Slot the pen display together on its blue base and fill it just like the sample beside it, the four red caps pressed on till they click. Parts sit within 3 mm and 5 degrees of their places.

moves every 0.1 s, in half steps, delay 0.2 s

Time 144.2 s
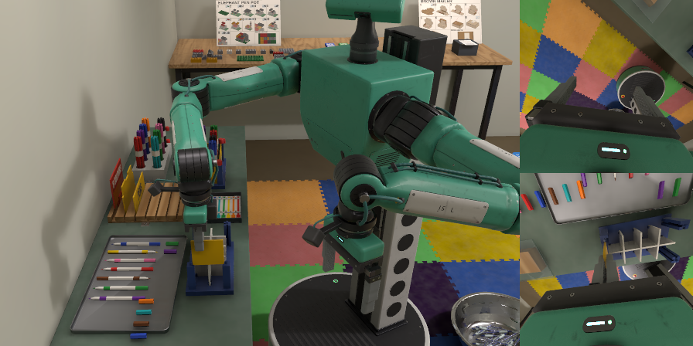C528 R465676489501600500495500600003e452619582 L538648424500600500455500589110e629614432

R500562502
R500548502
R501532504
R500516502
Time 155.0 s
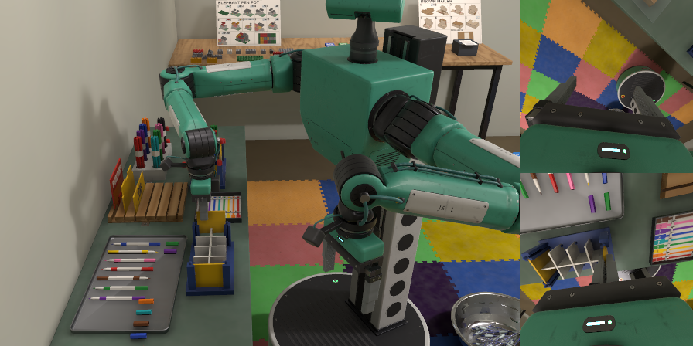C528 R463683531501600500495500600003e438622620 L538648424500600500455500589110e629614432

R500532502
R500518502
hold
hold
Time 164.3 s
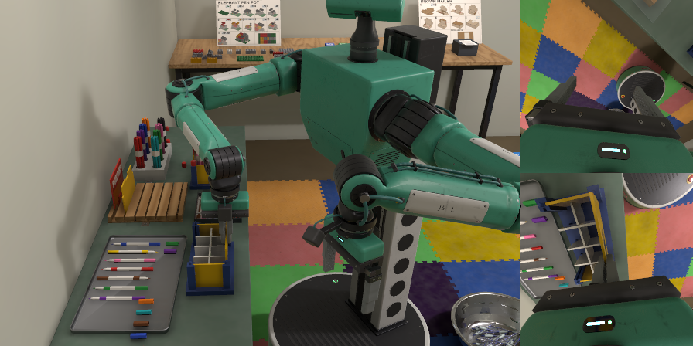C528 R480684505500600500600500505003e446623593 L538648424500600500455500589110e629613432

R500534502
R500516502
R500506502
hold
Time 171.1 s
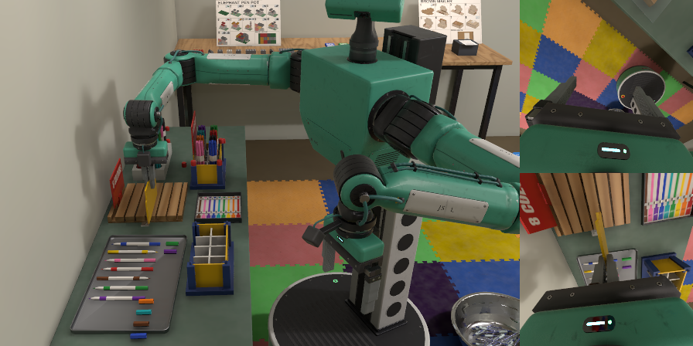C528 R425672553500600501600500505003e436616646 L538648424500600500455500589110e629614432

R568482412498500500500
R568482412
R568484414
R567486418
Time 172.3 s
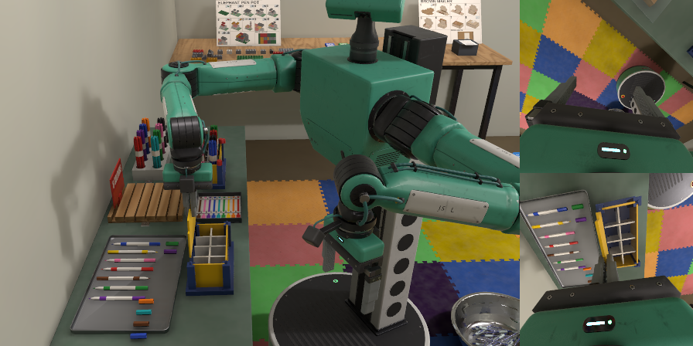C528 R458665509500600500600500505003e442613602 L538648424500600500455500589110e629614432

hold
R500510502
R501518504
R501526504
R501532504500500500500
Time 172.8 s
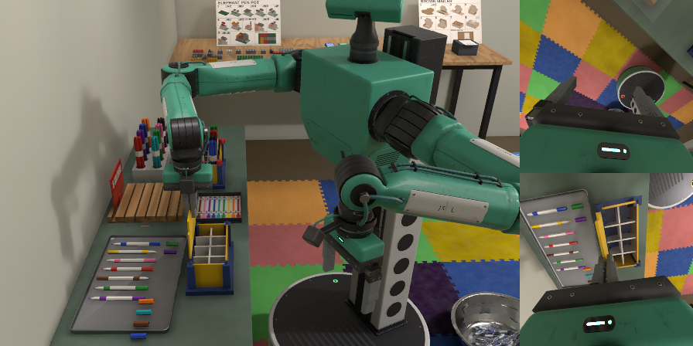C528 R458666509500600500600500505003e442613602 L538648424500600500455500589110e629614432

R501546504
R500558502
R500566502
R500562502
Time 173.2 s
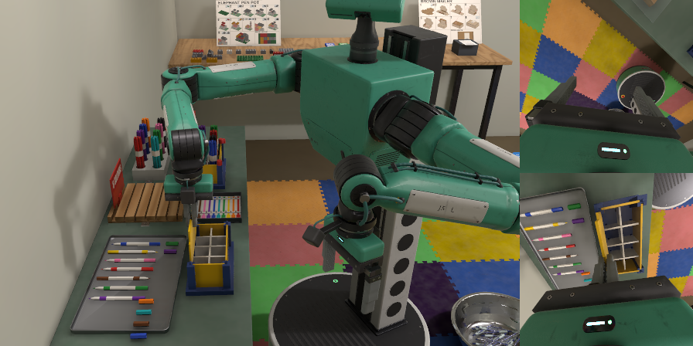C528 R458674510500600500600500505003e442617602 L538648424500600500455500589110e629614432

R503548503
R501532504
R500516502
R500506502
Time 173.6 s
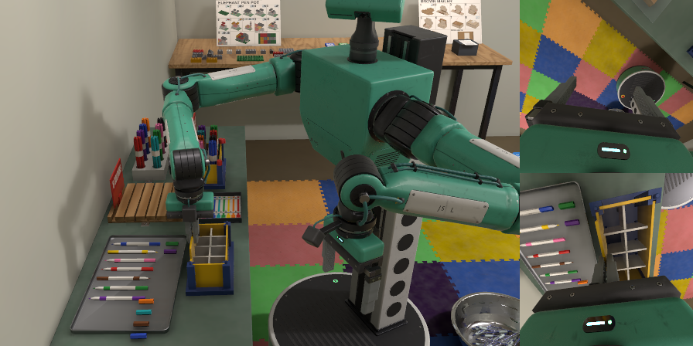C528 R458686510500600500600500505003e443623602 L538648424500600500455500589110e629614432

hold
hold
R500506502500500500514
hold
hold
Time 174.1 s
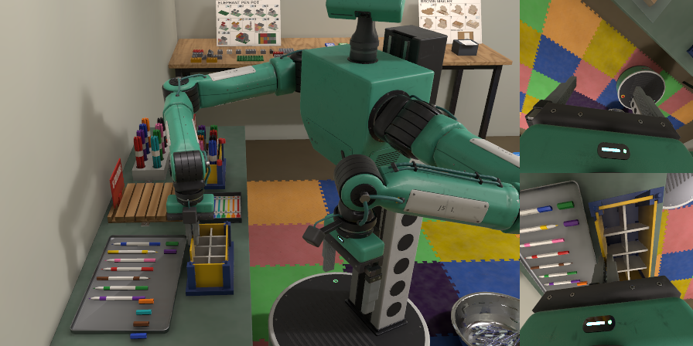C528 R458686510500600500600500505003e443624601 L538648424500600500455500589110e629614432

hold
hold
hold
hold
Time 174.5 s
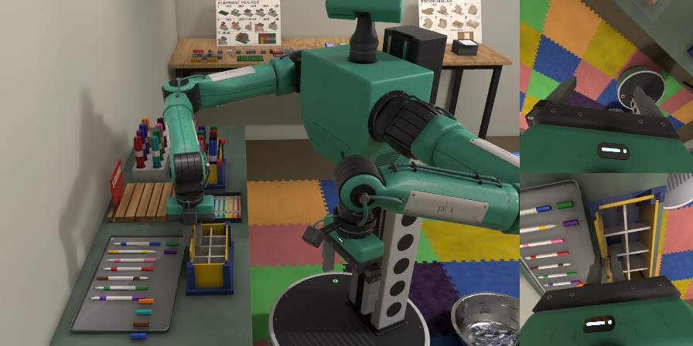C528 R458687509500600500600500505017e443625601 L538648424500600500455500589110e629614432

R499476506
R495450514498500500500
R488436536494500499500
R479440560489500498508
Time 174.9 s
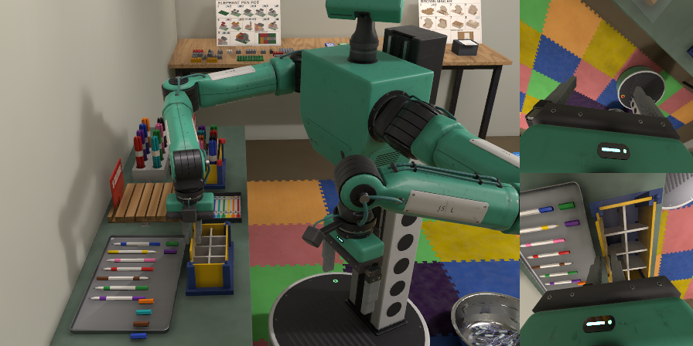C528 R458684510500600500600500505017e443624602 L538648424500600500455500589110e629614432

R468452584487500499500
R466468599485500499500e475480621
R465482605483500498500
R466488607483500498500
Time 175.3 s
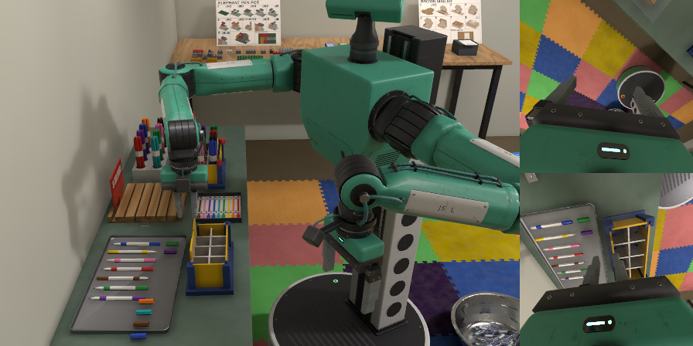C528 R453672523500600493600500505025e438618617 L538648424500600500455500589110e629614432

R466492609484500500500
R469490610484502500500
R471492610483500498500
R473492609483500498500
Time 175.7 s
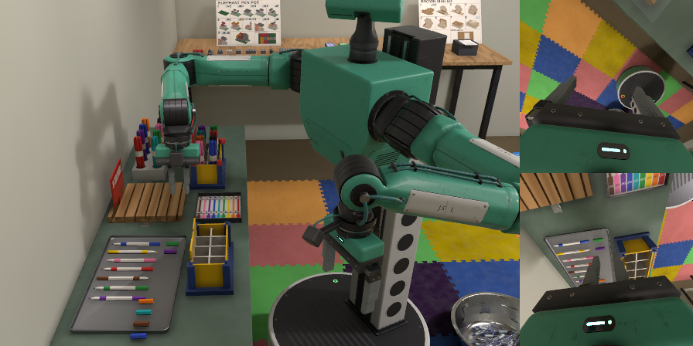C528 R446669546500598480600501505025e437619646 L538648424500600500455500589110e629614432

R475490611484500500500e546498633
R477490612484500500500e557494628
R477490612483500498500 Le493494497
R479492612483500498500e576498622
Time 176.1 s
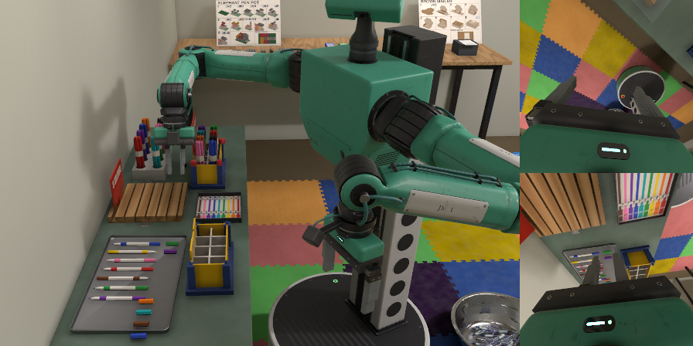C528 R440667568501595468600501505025e444621676 L538648424500600500455500589110e629614432

R481494611483500498500e582490610
R481488611484502500500
R486492612484502500500
R488488612483500498500
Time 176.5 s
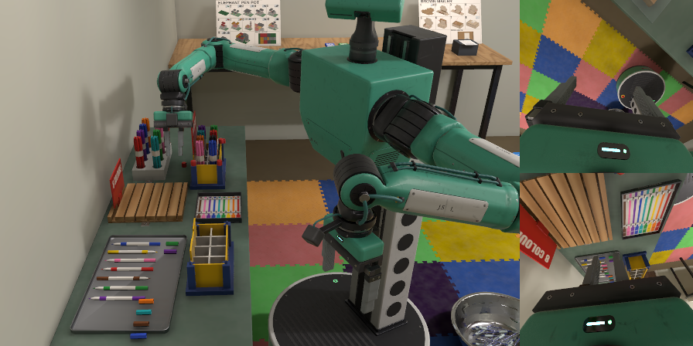C528 R436665592502590456600500504025e460620702 L538648424500600500455500589110e629614432

R489490611483500498500
R490490613484500500500
R494492612484500500500
R494492612484500500500
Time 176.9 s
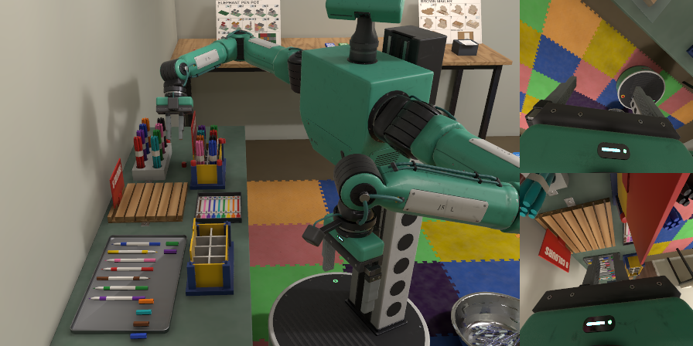C528 R433662615502583445600500504025e482618721 L538648424500600500455500589110e629614432

R496500612483500498500
R499514607485500497500
R499538593485500499500
R501560574490500500500
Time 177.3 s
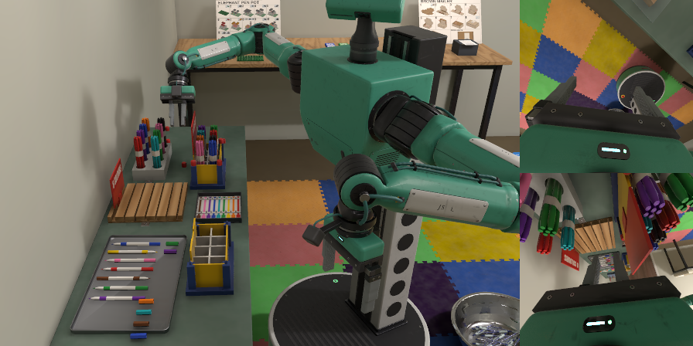C528 R431661639502576435600500503025e502614731 L538648424500600500455500589110e629614432

R501570549494500499500e514506505
R503570528
R501558512498498500500
R503544505
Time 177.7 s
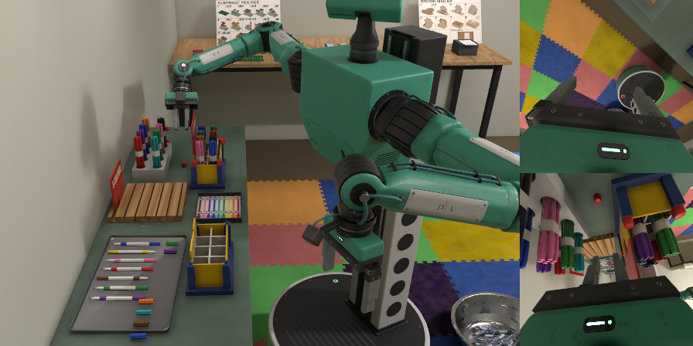C528 R431673652503571430600499503025e510613733 L538648424500600500455500589110e629614432

R502524501
hold
hold
hold
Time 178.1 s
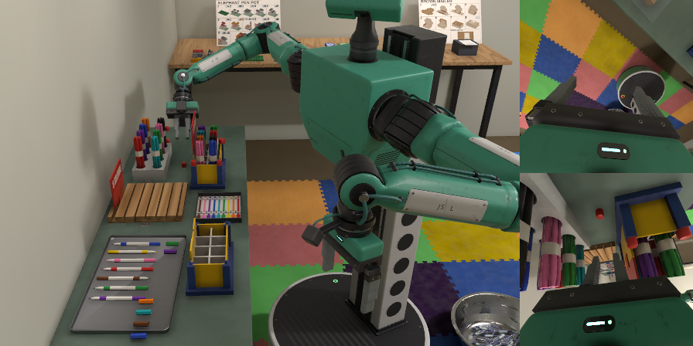C528 R431680653503571429600500504025e509613733 L538648424500600500455500589110e629614432

hold
hold
R502502500
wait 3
R500528500
R498558500
R498576500
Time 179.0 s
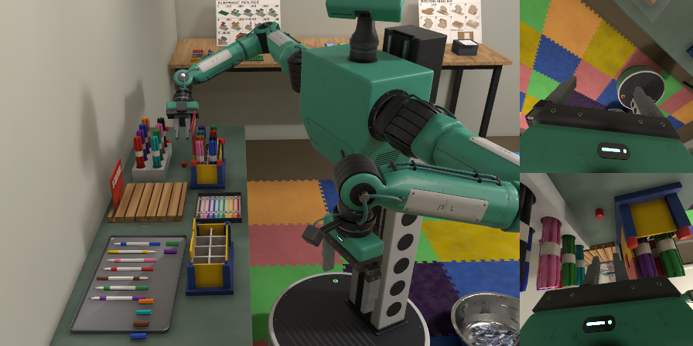C528 R432680653503571429600500504025e508613733 L538648424500600500455500589110e629614432

R500578500500502502500
R500570500
R502558501
R500544502500500500500
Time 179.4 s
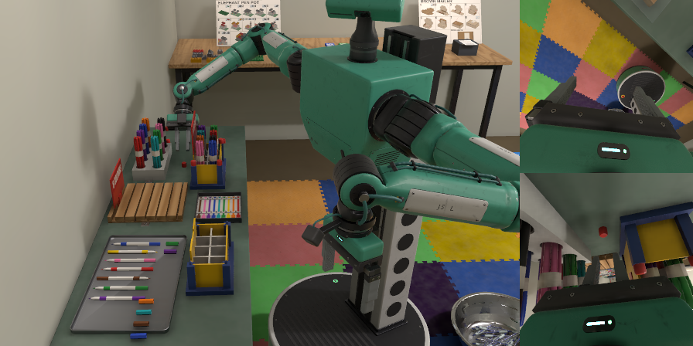C528 R431694653503571429600500503025e503614731 L538648424500600500455500589110e629614432

R502534501
R500522500
R502512500
R502506501
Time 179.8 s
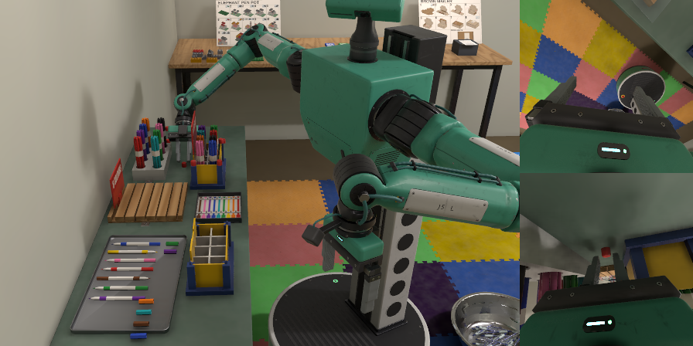C528 R431704653502571429600500503025e498616729 L538648424500600500455500589110e629614432

hold
hold
R500502500500500500475
hold
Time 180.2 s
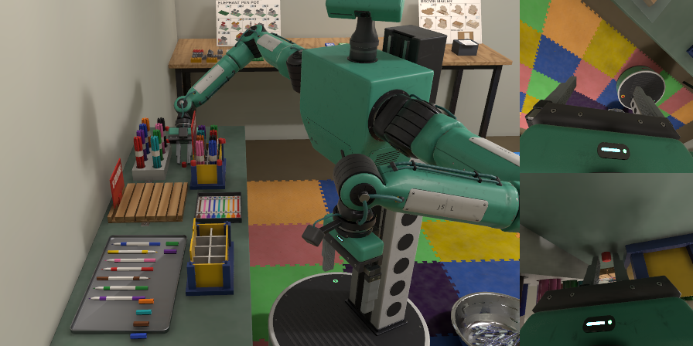C528 R431705653502571429600500503025e498616729 L538648424500600500455500589110e629614432

hold
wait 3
R502496501 L502496500
R502484501e507484503 L502484500e496480499
R502468500e507466503 L502468501e496462499
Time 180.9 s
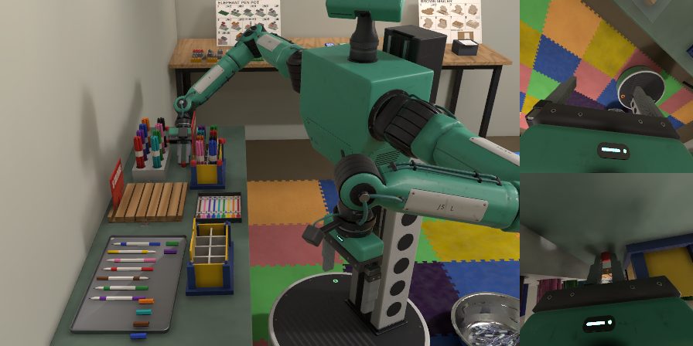C528 R431705653502571429600500503017e497616729 L538648424500600500455500589110e629614432

R502454500e507454503 L502454501e496450499
R502448501e509452504 L502448501e495450497
R502454501e507456503 L502454500e495452497
R500458500e504456501 L502458500e496452499
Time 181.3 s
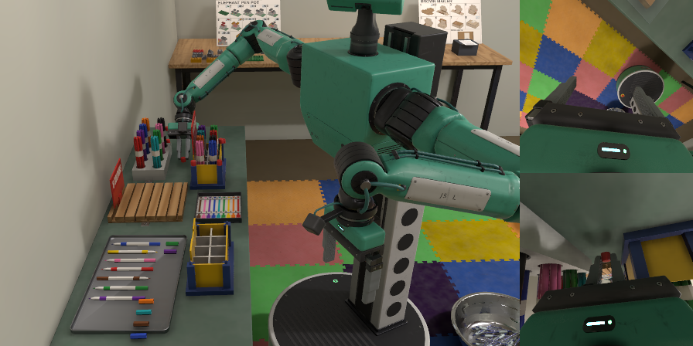C528 R431699653502571429600500503017e498610729 L538641424500600500455500589110e629608432

R500464500e500458500 L502464500e498454499
R500476500e498462499 L502474501e498458500
R502492501 L502492501
hold
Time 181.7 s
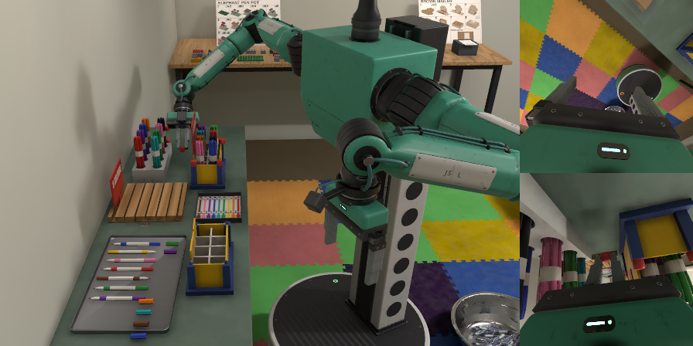C528 R431689653502571429600500503017e499601730 L538631424500600500455500589110e629599432

hold
hold
hold
R501476498
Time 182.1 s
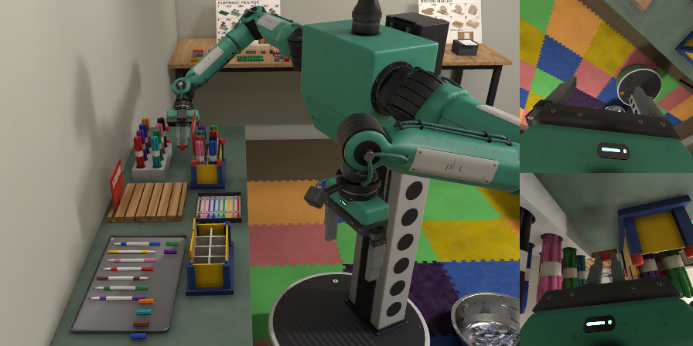C528 R431688653502571429600500503017e498599729 L538630424500600500455500589110e629596432

R499448494
R496424482500498500500
R492416465500496500500
R488428441500494500500
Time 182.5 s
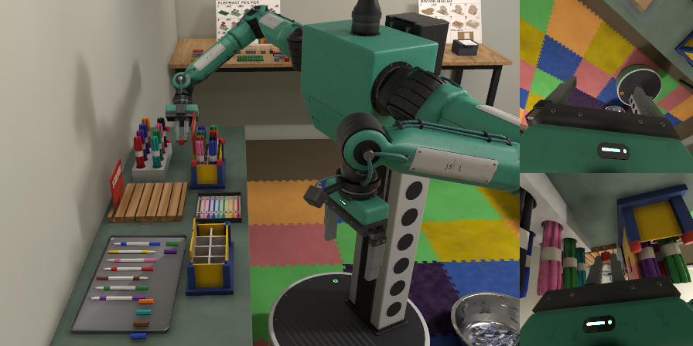C528 R431681652502571430600500503017e500598730 L538630424500600500455500589110e629596432

R483448420498492500500
R483472401498490500500
R485490393500488500500
R490502389500488500500
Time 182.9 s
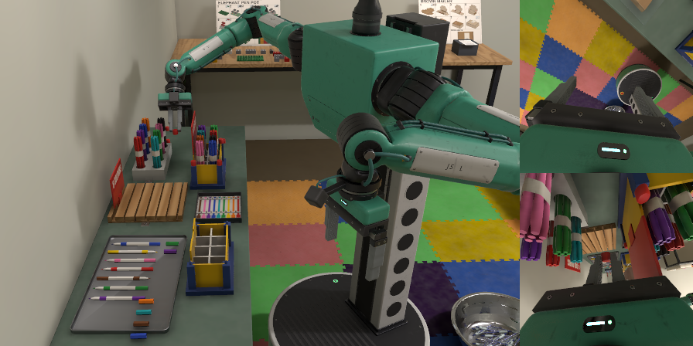C528 R428667639506571429600500508017e498598729 L538630424500600500455500589110e629596432

R495508390500488500500
R502510388498488500500
R509510389499488502500
R515510392500488502500e431512442
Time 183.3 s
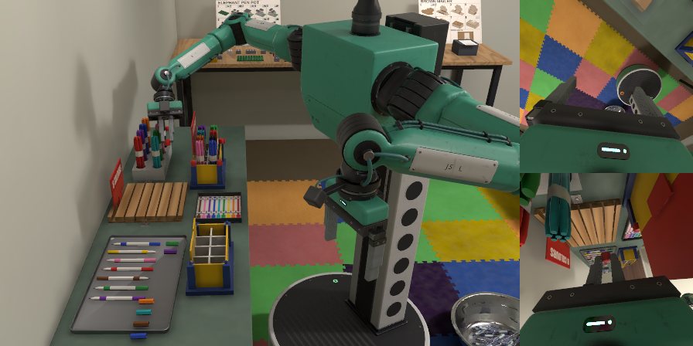C528 R425667615512571431599500517017e482602721 L538630424500600500455500589110e629596432

R522508392500488500500e431510436
R530508392500486500500e435508435
R537510395498486500500e438508430
R543508397498488500500
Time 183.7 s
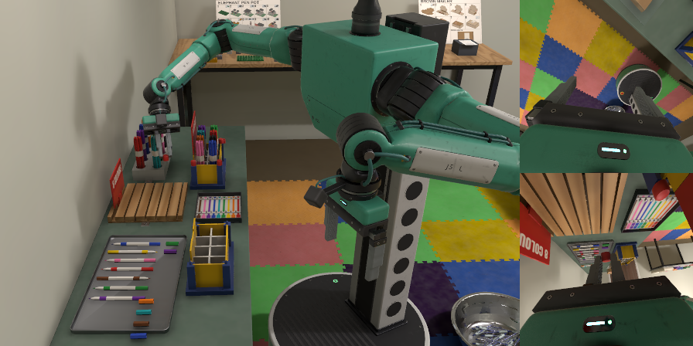C528 R429669592519571432597500526017e467606708 L538630424500600500455500589110e629596432

R550508400500488500500
R557508404500488500500
R563508409500486500500
R570510414498486500500e460502425
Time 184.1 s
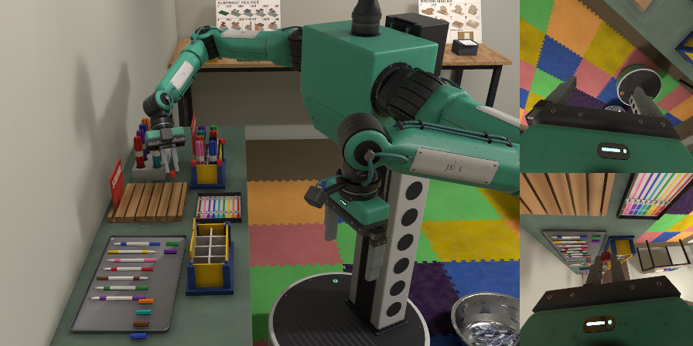C528 R438671570525571434594500535017e454608694 L538630424500600500455500589110e629597432

R575510416498488500500
R580510421500488500500
R583510425500488500500
R584510429498488500500e472498418
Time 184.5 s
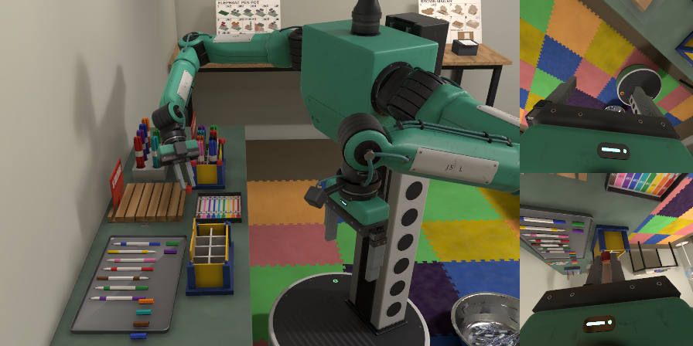C528 R453673551531571436590500544017e446610678 L538630424500600500455500589110e629596432

R584510437498490500500
R576512449500492500500
R565512460500492500500
R545514473
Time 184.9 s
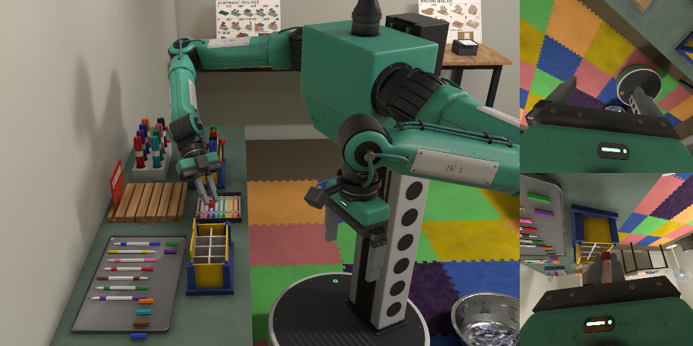C528 R470675536536570439586500551017e440611661 L538630424500600500455500589110e629597432

R529514485
R515510494500498500500
hold
hold
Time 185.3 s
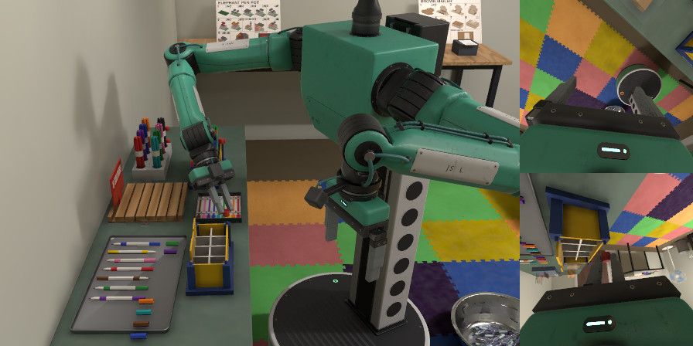C528 R479677531538571440584500554017e438612651 L538630424500600500455500589110e629597432

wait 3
R499502504
hold
R501502504
hold
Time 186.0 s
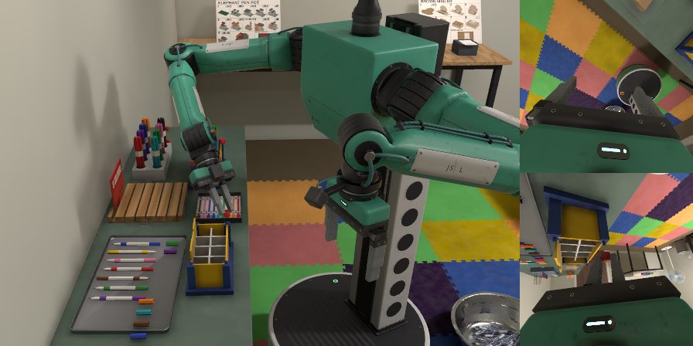C528 R479678531539571441584500555017e438613651 L538630424500600500455500589110e629597432

hold
R500510502
R500520502
R500526502
R500524502
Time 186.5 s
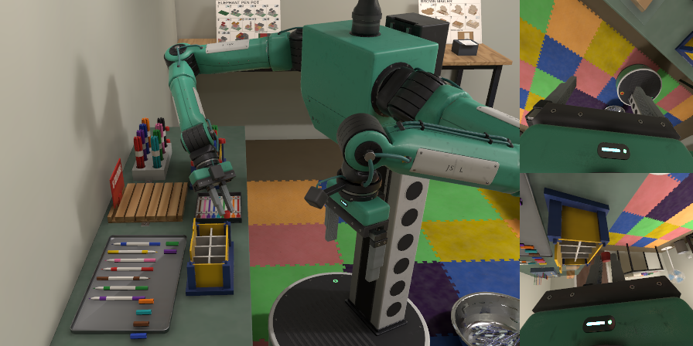C528 R479679531539571441584500555017e438613651 L538630424500600500455500589110e629597432

R500520502499502502500
R500518502
hold
R501508504
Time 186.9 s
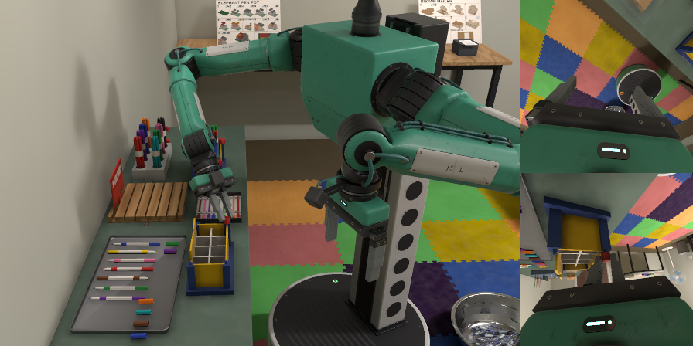C528 R478683531538571440584501554017e438616650 L538630424500600500455500589110e629597432

Re498490499
hold
hold
R501508504502498500510
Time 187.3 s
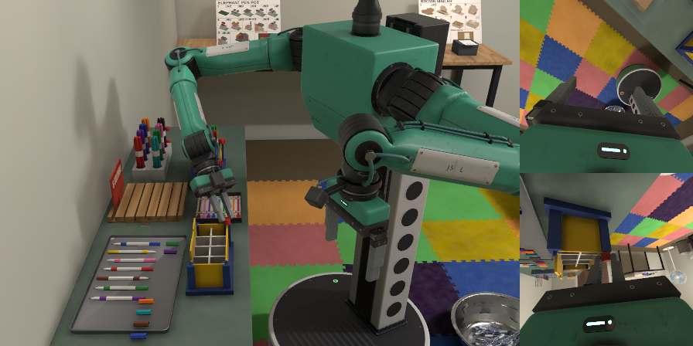C528 R478683531538570439584501554017e438616650 L538630424500600500455500589110e629597432

R503508503502498500508
R502504501
hold
hold
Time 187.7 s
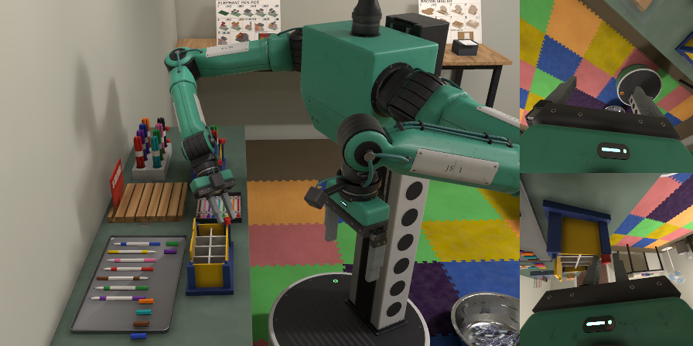C528 R479684531538571440584500554025e438616650 L538630424500600500455500589110e629597432

hold
hold
R500484502
R500468502
R500474502507502504500
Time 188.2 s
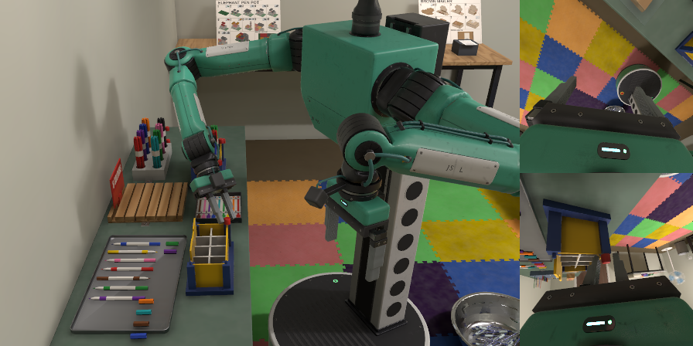C528 R479684531538571441584500554025e438616650 L538630424500600500455500589110e629597432

R500492502515500511500
R502504500522500515500
R502506501527500518500
R500504502529500520500e494438433
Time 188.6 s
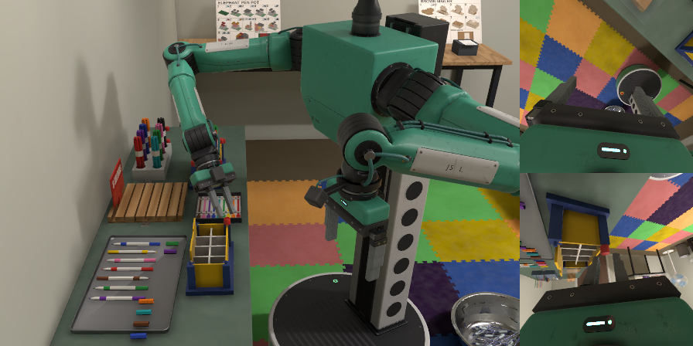C528 R479680531536575444584501554025e437610648 L538630424500600500455500589110e629597432

R500504502529500520500
R499504502529500520500
R499504504529500520500
R499504504531500519500
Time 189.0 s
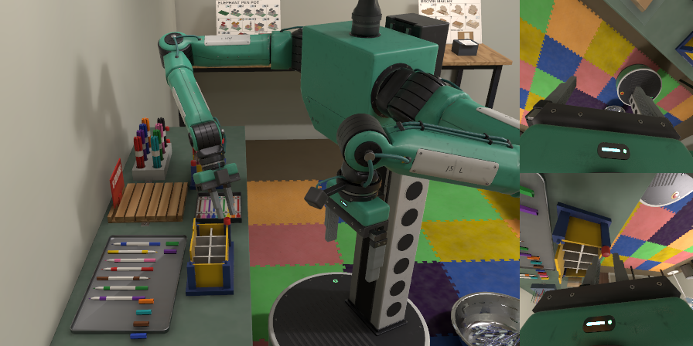C528 R479681531525589461584501554025e436600635 L538630424500600500455500589110e629597432

R501502504529500520500
R500500502529500520500
R501502504529502518500
R501502504524500515500e519466440
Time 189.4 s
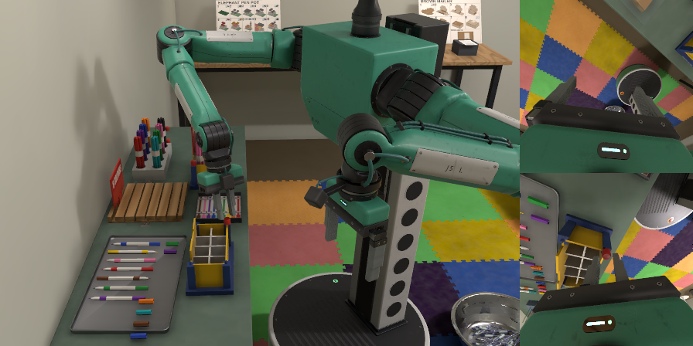C528 R478681531511598481584501555025e438592620 L538630424500600500455500589110e629597432

R499502504517500510500
R499500502508500506500
hold
hold
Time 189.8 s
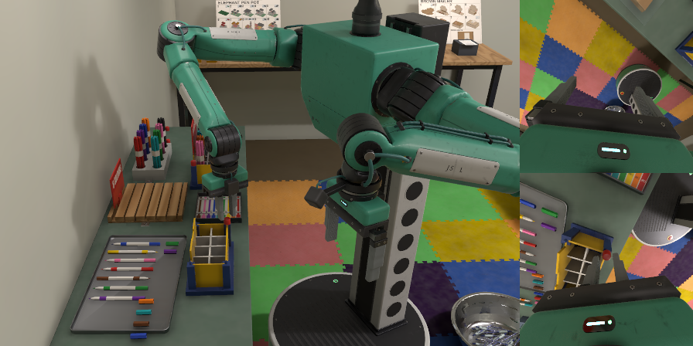C528 R478681531501600499584500554025e441586608 L538630424500600500455500589110e629596432

R503500503500500500475
hold
hold
R500502502
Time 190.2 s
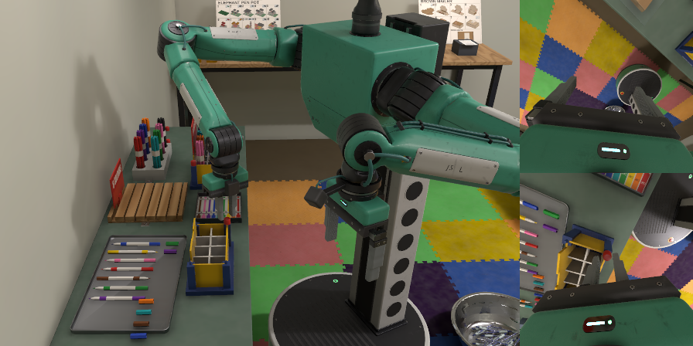C528 R478681531500600500584500554019e442586607 L538630424500600500455500589110e629596432

R500504502
R500508502
R500514502
hold
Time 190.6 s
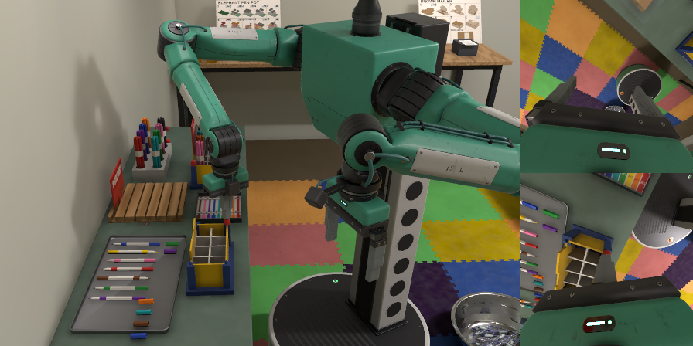C528 R478681531500600500584500554000e442586607 L538630424500600500455500589110e629596432

hold
hold
R501516504
R501524504
R501532504
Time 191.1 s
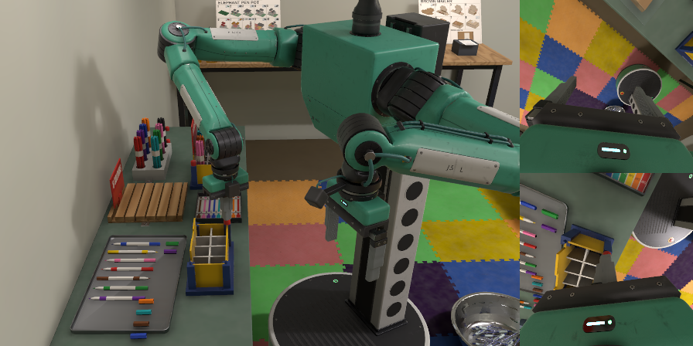C528 R478682531500600500584500554000e442587606 L538630424500600500455500589110e629596432

R501536504
R501538504
hold
hold
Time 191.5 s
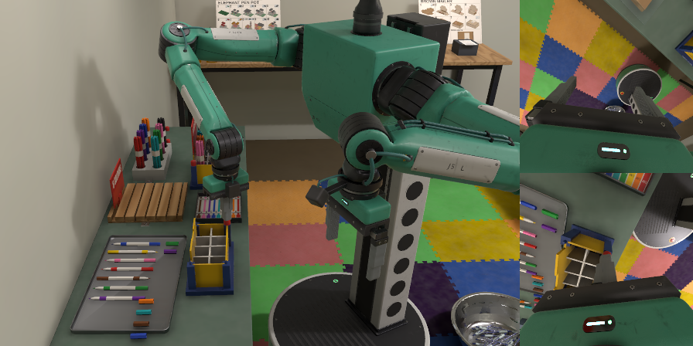C528 R478683531499600499584501554000e442587606 L539630424500600500455500589110e629596432

hold
R501512504
R501482504
R501440504
R500402510e503428530
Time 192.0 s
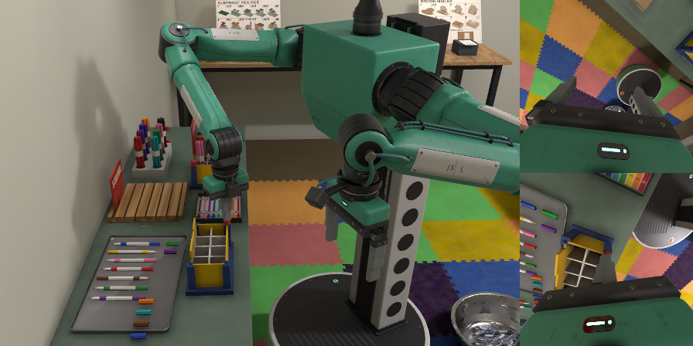C528 R478682531500600500584500554000e442587606 L538631424500600500455500589110e629596432

R494392526498502500500e503422547
R485402543500504500500
R474428566500506500500
R467452586500508500530
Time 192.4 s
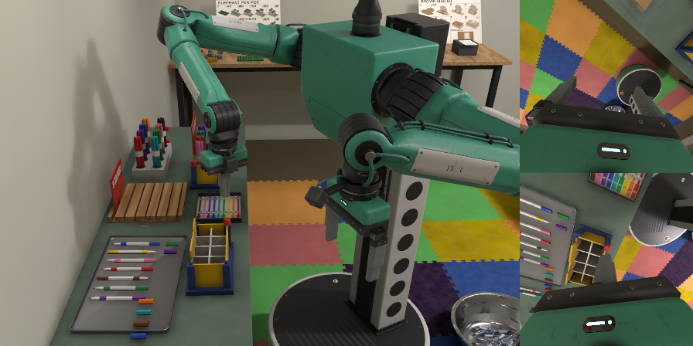C528 R477663534499600499584501554000e442576612 L538630424499600500455500589110e629597432

R462478601500508498500
R462494608501508498500e499490615
R465506611502510500500e505494616
R469508610500510502500e512500619
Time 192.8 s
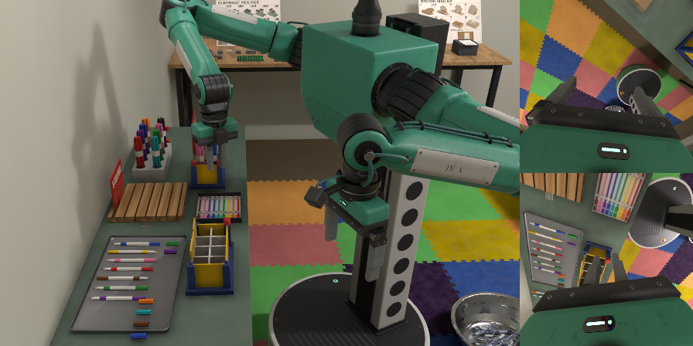C528 R470654552500600499587500549030e440570633 L538630424500600500455500589110e629596432

R471510610500510502500e518506621
R471508612502510500500e526512625
R473508613502510500500e535514623
R476508615500510500500e547518627
